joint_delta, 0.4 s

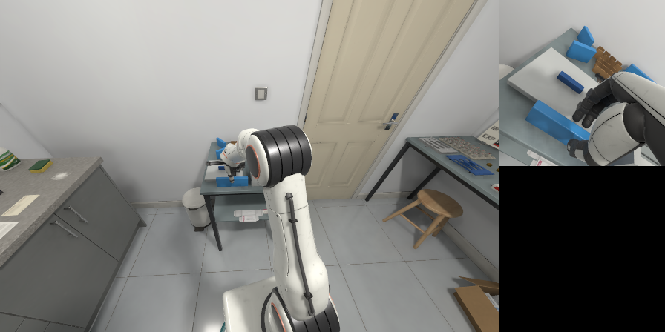R joints -6 26 105 -43 20 46, 718 52 75, 0 1 -100, 98 -21 -1, 31, tips 21 40 176, 34 93 178, 9 93 178, -14 57 94, -31 56 84. Torso joints 542. Base. Camera 24 135 757, 73 -20 -65, -26 -97 0

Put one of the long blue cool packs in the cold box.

R498507495489503514492t500506500i500495500m500495500r500500500l501500500
